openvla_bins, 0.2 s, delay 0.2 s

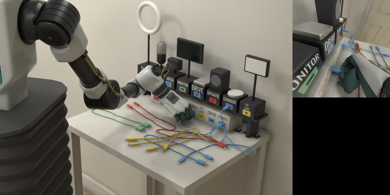R 156 80 1784, 34 69 64, 67 31 -68, 0, tips 17 39 104, 19 52 106, 7 45 62, -10 43 56, -22 41 51. Base. Camera 809, 1 -91 -41

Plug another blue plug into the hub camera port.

121 124 119 128 125 127 29 127 120 130 126 137 130 128 128 129 128 128 129 128 128 129 128 128 128
